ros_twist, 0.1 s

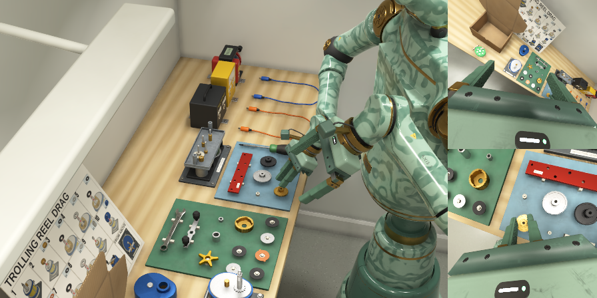R 328 -182 62, 56 9 -82, 16 -99 1, 21. L 391 306 518, 66 -17 -73, -2 -98 21, 110. Base. Camera 636 1298 1396, -7 -77 -63, -99 10 -1

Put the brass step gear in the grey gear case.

right_twist: {linear: {x: -0.011, y: 0.004, z: -0.074}, angular: {x: 0.08, y: -0.02, z: 0.01}}
right_gripper: {position: 0.021}
left_twist: {linear: {x: 0.000, y: 0.000, z: 0.000}, angular: {x: 0.00, y: 0.00, z: 0.00}}
left_gripper: {position: 0.110}
cmd_vel: {linear: {x: 0.000, y: 0.000}, angular: {z: 0.00}}
